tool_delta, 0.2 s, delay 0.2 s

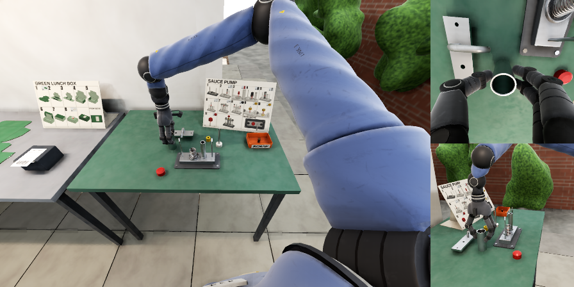R -240 535 638, 0 100 0, -1 0 -100, 38, tips 0 -31 176, 15 29 178, -15 30 178. Camera 608, 0 67 74, 100 0 0

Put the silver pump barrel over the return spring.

R499500496500500500480t500530487i500478491m500476492
